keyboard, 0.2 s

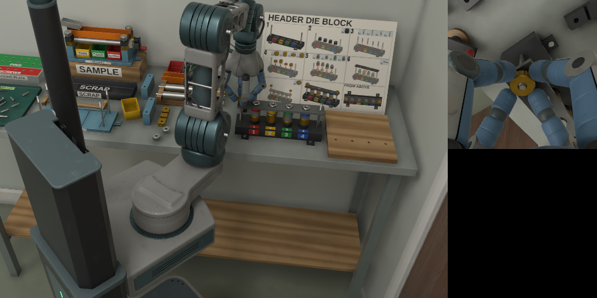R 81 844 1223, 0 100 0, 100 0 7, 26, tips 0 -22 156, 23 0 156, 0 22 157, -23 0 157. Base. Camera 963, 2 65 76, 100 -3 0

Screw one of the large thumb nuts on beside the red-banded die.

> q24 x2
